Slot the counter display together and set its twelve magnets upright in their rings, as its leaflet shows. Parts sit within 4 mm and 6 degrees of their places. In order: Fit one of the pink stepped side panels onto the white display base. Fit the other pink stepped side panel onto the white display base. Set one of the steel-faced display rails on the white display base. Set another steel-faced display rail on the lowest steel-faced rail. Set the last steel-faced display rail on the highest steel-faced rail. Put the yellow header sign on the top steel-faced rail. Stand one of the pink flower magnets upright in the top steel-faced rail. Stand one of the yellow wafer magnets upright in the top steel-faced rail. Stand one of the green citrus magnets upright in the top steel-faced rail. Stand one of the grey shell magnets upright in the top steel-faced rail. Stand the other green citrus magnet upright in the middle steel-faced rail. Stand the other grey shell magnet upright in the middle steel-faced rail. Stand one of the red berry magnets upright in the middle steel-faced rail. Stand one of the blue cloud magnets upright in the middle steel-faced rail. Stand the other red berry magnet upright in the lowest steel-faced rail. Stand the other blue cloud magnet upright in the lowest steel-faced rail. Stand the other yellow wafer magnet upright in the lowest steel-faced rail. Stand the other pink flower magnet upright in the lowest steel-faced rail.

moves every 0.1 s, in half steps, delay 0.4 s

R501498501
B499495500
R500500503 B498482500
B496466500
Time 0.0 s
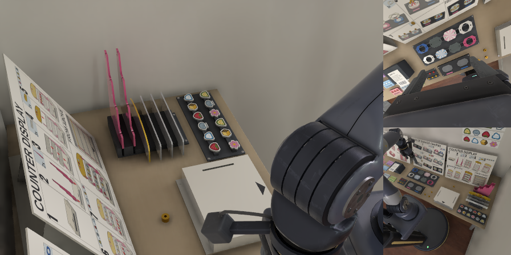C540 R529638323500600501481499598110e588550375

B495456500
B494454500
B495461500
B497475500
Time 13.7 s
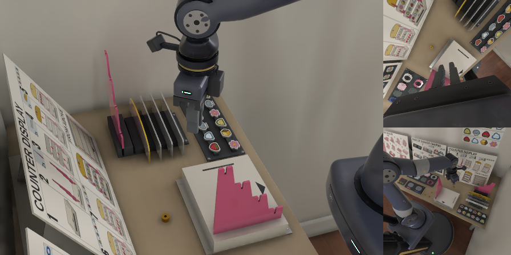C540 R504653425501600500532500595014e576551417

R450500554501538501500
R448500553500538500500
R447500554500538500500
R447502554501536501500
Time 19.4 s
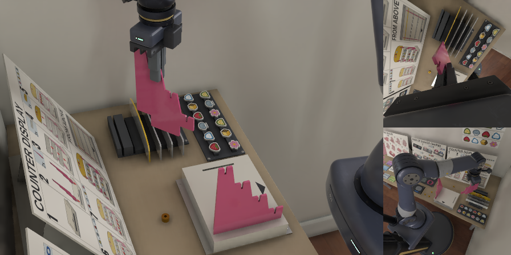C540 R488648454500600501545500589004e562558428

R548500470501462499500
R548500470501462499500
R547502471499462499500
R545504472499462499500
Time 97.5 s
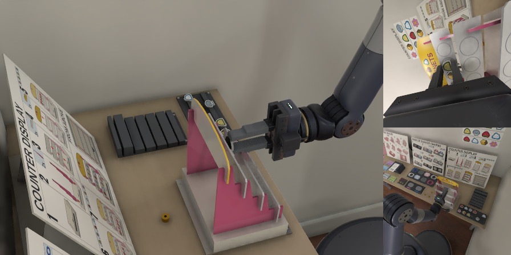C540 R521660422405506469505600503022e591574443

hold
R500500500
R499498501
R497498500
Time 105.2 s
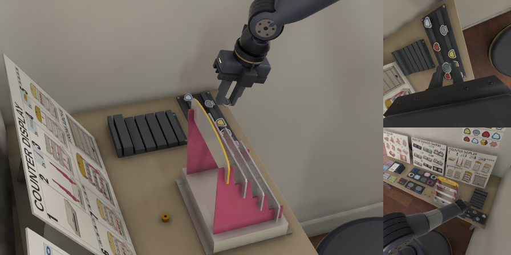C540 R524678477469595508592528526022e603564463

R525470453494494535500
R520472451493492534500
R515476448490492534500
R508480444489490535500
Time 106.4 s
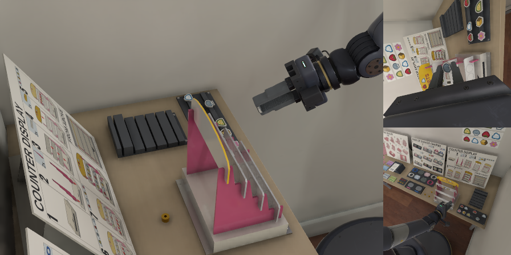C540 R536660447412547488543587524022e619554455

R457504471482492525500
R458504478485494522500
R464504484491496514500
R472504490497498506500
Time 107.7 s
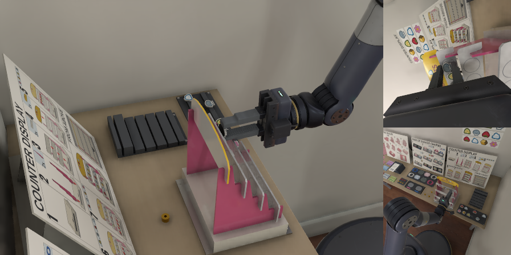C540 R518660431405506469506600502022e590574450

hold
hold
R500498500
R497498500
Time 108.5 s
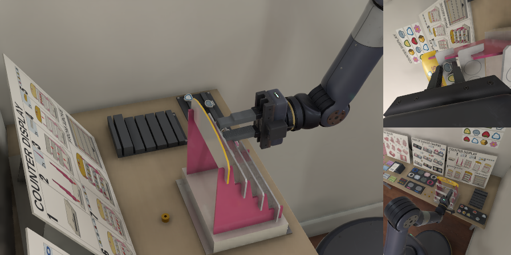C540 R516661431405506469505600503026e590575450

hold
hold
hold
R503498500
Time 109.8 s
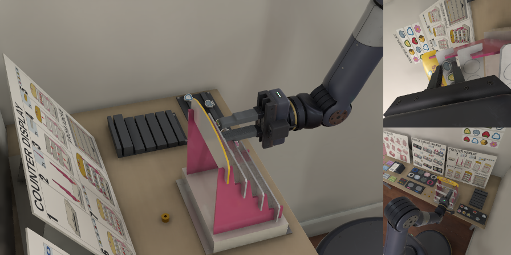C540 R517660431405506469505600503026e590575450

R555492534518508475500
R552494542522510471500
R548496546521510470500
R540500553521510470500
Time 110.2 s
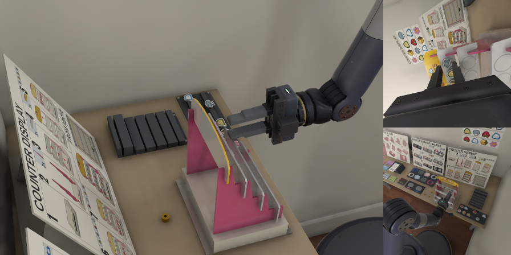C540 R523660433405512471511599506026e593572451

R531504558521512470500
R523508560520514468500
R516512562518514467506
R507516564517512465500
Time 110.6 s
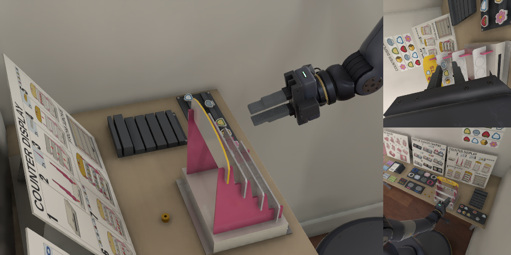C540 R534659443408536482532593520026e610559454

R500518565514512465500
R494522562510512464500
R489526559509510462500
R483530559506508462500
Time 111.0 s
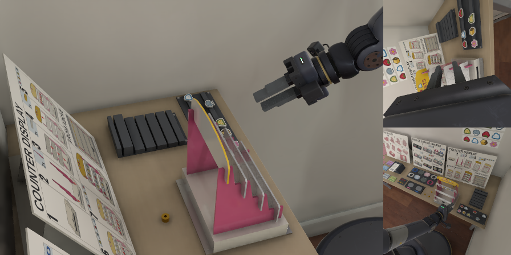C540 R538662456419558497555578528032e623553456

R479532554503506462500
R478534547502504460500
R476538541502504460500
R473542536497502462500
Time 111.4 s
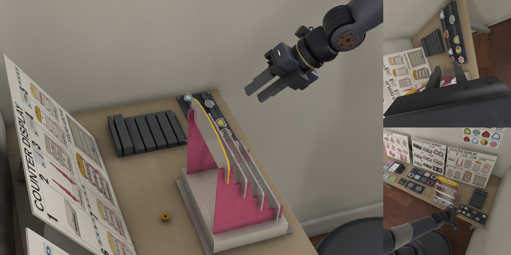C540 R537666467435575506574561529032e623553458

R471544527496498463500
R471548519495496462500
R471550510493494463500
R476546503493494469500
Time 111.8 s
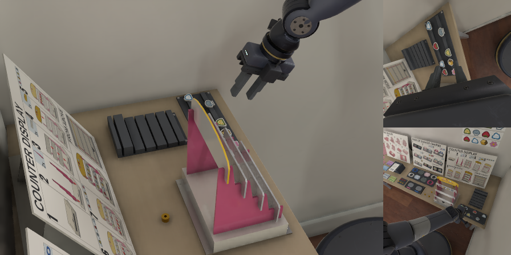C540 R531675478463592509590534527032e612558462

R480542499493494474500
R486538497495496483500
R493532498498498491500
R499516499
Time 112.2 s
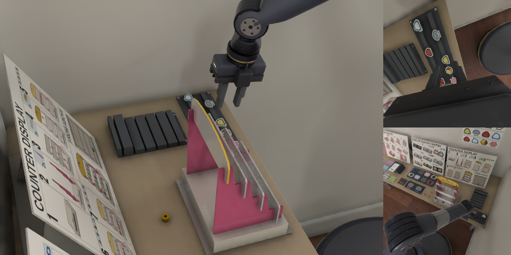C540 R524685481490599504595509529032e595570467

R503504500
hold
hold
R501510499500498500500
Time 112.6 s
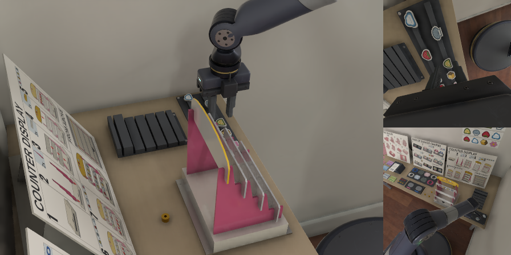C540 R522693481501600500595499531032e586581468

R503522497
R504524499
R503518500
hold
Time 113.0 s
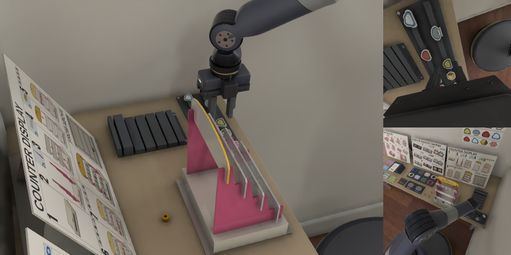C540 R522693481501600500595499531032e585581468

hold
R503498500500500500486
hold
hold
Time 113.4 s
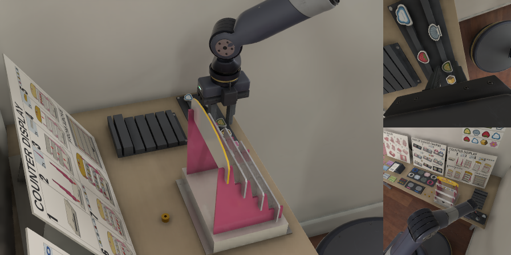C540 R522698481501600500595499532032e584583469

hold
hold
hold
R504476502500502503500
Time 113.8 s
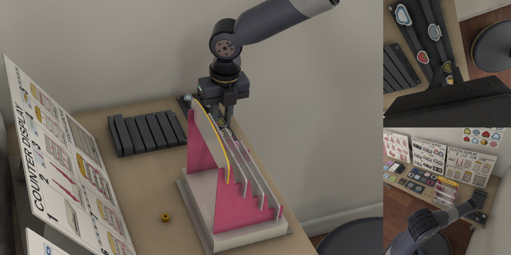C540 R522698481501600500595499532023e583583469

R507454502501504510500
R517450498502508520500
R526458493503510530500
R533462483503512536500
R537462472503510538500
R540464458501506537500
R539466448500504538500
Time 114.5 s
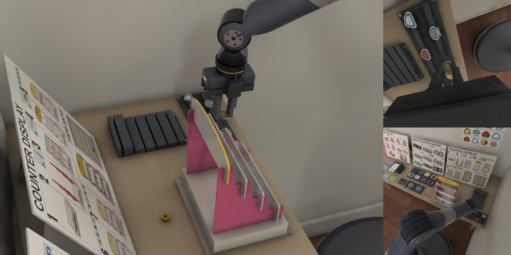C540 R524691481493600501596506529023e589576468

R540468437500502538500
R540470428497498538500
R536472421496494537500
R535474417494492538500
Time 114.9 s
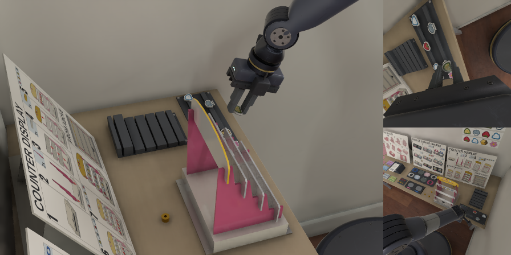C540 R531683475467594504592532523023e604563463

R531478409493490536500
R527480405489486535500
R521482407487486533500
R518484407486484535500
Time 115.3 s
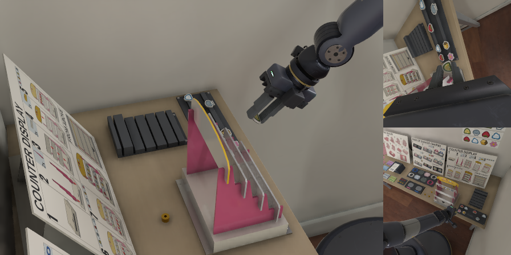C540 R540677460441581503579557523023e615556457

R512488410484484533500
R505490414483486532500
R495494421482488533500
R487496430482490533500
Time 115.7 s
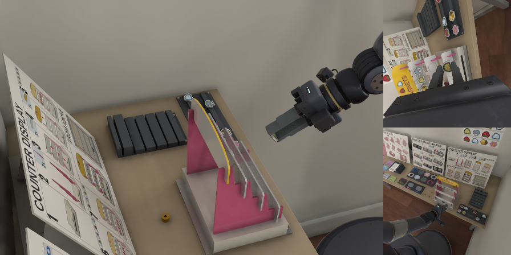C540 R545673443424565494562575524023e617556449

R480498440480492535500
R474500451480494535500
R472504463483496532500
R469506475485498528500
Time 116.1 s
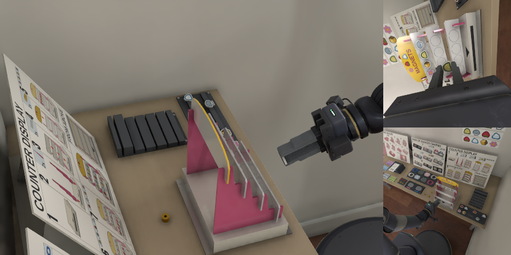C540 R547670422411541478537591519023e607563438

R470504485491500517500
R472504490495500507500
R483502496
hold
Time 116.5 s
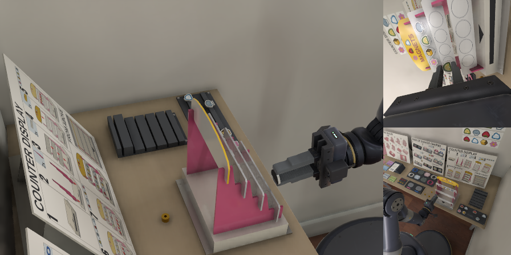C540 R541670411406515470513599507023e593578426

hold
hold
R497500500
R494500500
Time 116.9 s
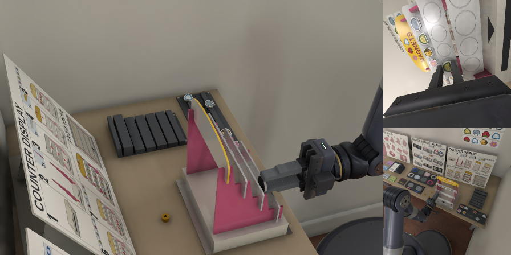C540 R535671408405506469505600503023e588584424

R493500498
R496500498500500500510
R497500500500500500503
hold
hold
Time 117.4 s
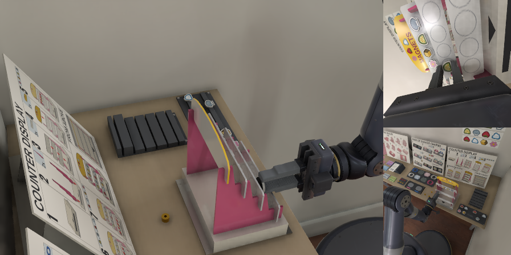C540 R535672408405506469505600503023e588584425

R499500501
R497500500
hold
R497498500
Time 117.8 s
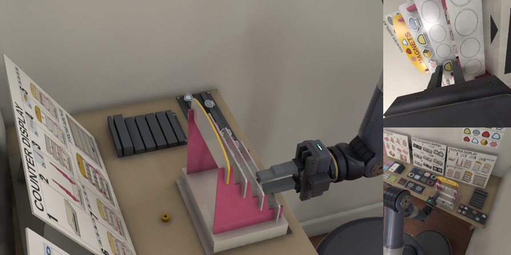C540 R534672407405506469505600503025e588584425

R497498500
hold
hold
R501498501
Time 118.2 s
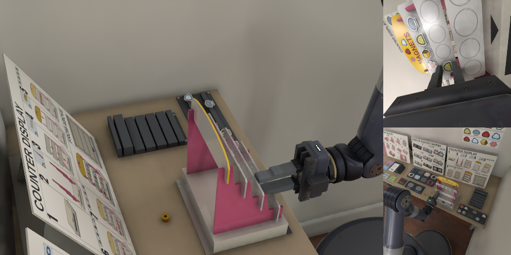C540 R533672407405506469505600503026e588585425

R506498503
R510498505
R513498505
R510498505
hold
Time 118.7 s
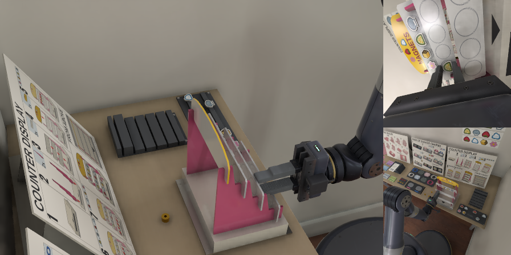C540 R533672407405506469505600503026e588585425

hold
hold
R521498508503500497500
R536496516506500492500
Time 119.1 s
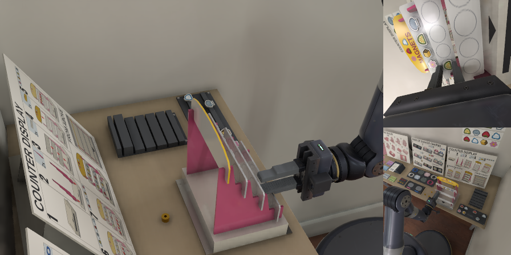C540 R534672408405506469505600503026e588585424

R539492524511500482500
R534492534517502474500
R529494547520504471500
R524496556520506468500
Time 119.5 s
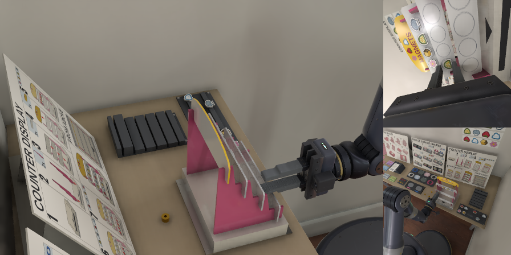C540 R537672409405508469507600504026e589584425

R517498569518508470500
R511500580518512470500
R502502588517514471500
R495504595515516470507
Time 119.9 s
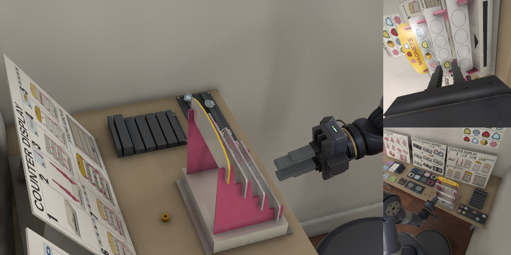C540 R544671417408529474526595516026e598572431

R487508599513516469500
R483510603513518469500
R477512605511518468500
R473512604508516468500
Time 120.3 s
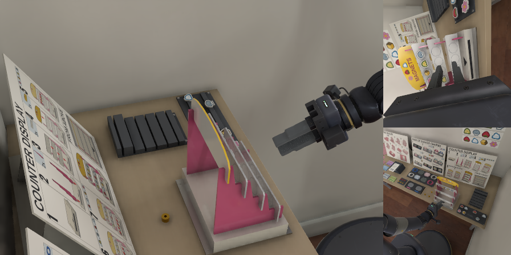C540 R546671434415552486548585524026e611559444

R469516602508512468500
R467518598506510468500
R465520598503510468500
R462520597501506466500
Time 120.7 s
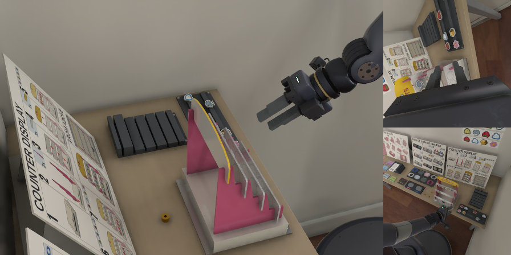C540 R542674456429570501569569524033e617555454

R459524594500502465500
R458524585500500465500
R457526572499496466500
R459528559497494464500
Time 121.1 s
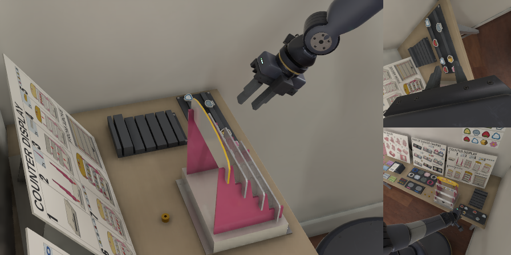C540 R534677476448585508585549520033e613558462

R463528545496490466500
R466526528494488467500
R474524516496488471500
R480522505495488477500
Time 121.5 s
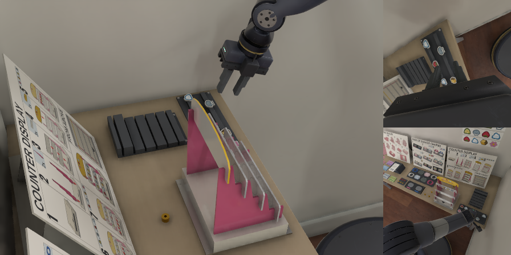C540 R524683494473596506594526521033e601567471

R487522498498492486500
R493524498499496493500
R499516499
hold
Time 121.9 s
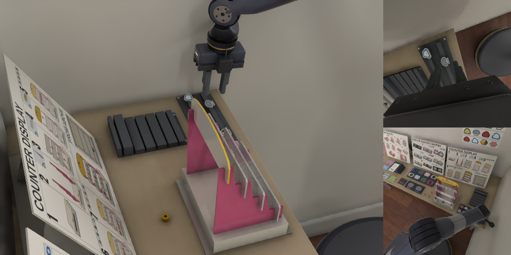C540 R517689500496600501596504529033e587581477

hold
hold
hold
hold
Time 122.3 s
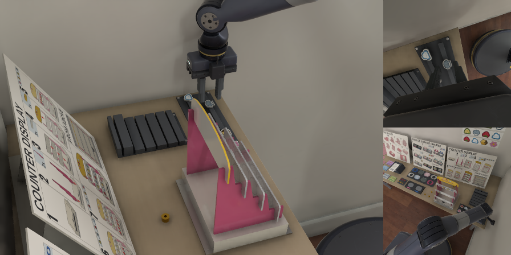C540 R516693499501600500595499532033e582588478

hold
R501496499
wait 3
R503510500
R503522500
R501524501
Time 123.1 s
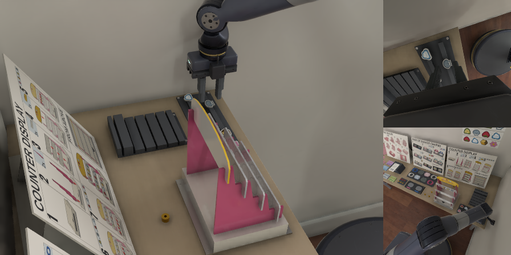C540 R516693499501600500595499532033e583588478

R501518501
hold
R501500499
R501498499500500500486
hold
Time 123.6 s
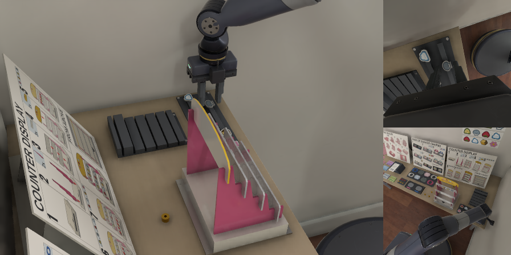C540 R516696499501600500595499532033e581590478

hold
hold
hold
R503498500500500500496
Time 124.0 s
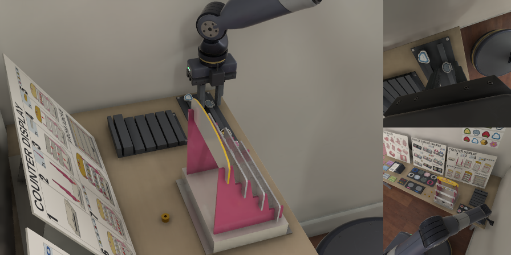C540 R516698499501600500595499532030e581591478

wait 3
R503478500501500504500
R506458500502502509500
R517450498505508517500
R526458493507512526500
R533462480508512533500
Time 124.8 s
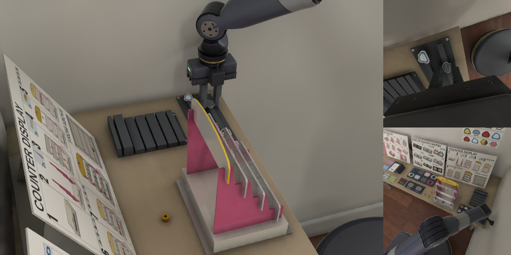C540 R516698499501600500595499532022e581591478

R538464468507508534500
R540464455506506536500
R541466444506504536500
R541468432503502536500
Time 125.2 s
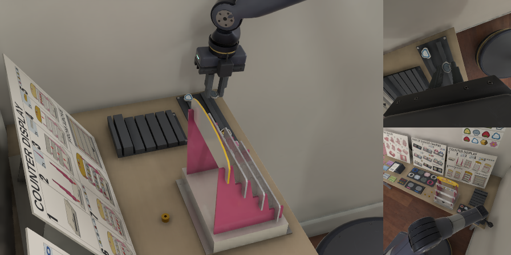C540 R518690499492600503596507528022e589579476

R540470425500498535500
R540474417500496535500
R538476411497494535500
R534478407494490535500
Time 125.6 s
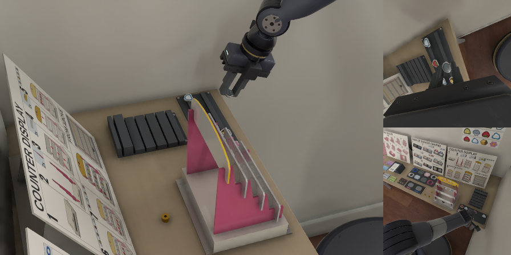C540 R527682489463592510591534523022e603565469

R533480402493488534500
R527482402490486534500
R524484402487484533500
R520488406486484532500
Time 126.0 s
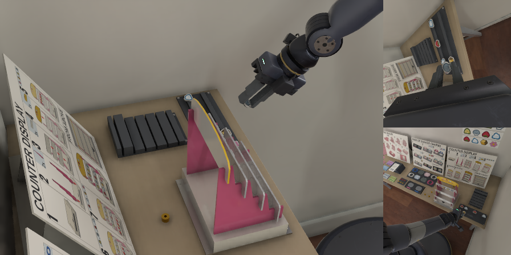C540 R536676472440580509579556525022e614557461

R512490410485484530500
R506492415483484529500
R502494419480484529500
R496496428480486529500
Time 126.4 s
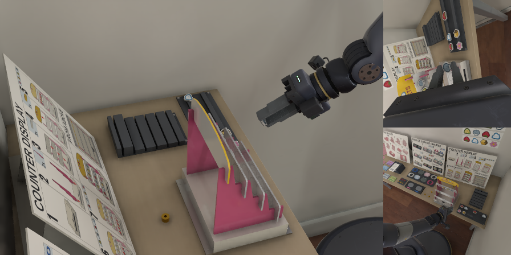C540 R541672454423564499562574528022e615556454

R489498434480490529500
R480500445479492530500
R476502457479494530500
R473504468480496526500
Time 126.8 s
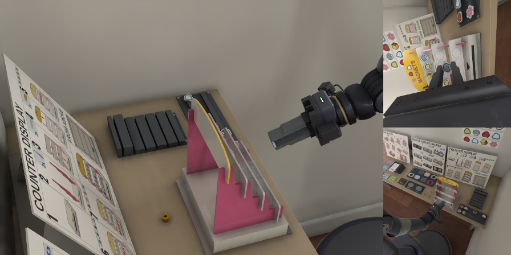C540 R544670433411542482538590523022e606562445

R471504478485498522500
R472504487491498514500
R473504492495498507500
hold
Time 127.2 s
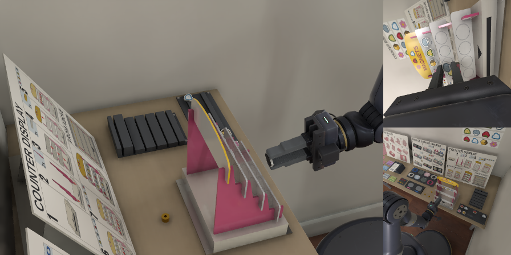C540 R540670422406522472519597512022e592575436

R496500498
hold
hold
hold
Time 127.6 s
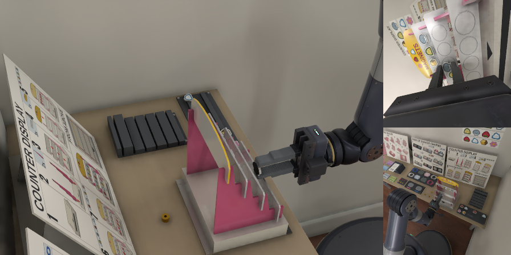C540 R533671417405506469505600503022e585584433

hold
hold
R501500504
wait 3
R497500500
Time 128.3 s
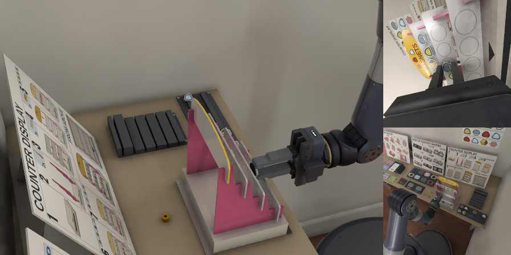C540 R533671416405506469505600503022e585584433

R494500500
R494500500
R494500500499502501510
R496500501499502501504
R500500500500500500500
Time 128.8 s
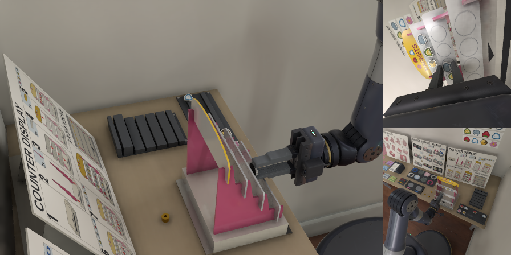C540 R532672416405506469505600503022e585584434

hold
R500498500
R497498500
R497498500
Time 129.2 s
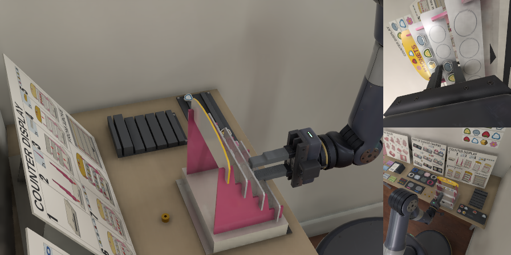C540 R531672416405505470505600502026e584585433

R497500500
R497500500
hold
hold
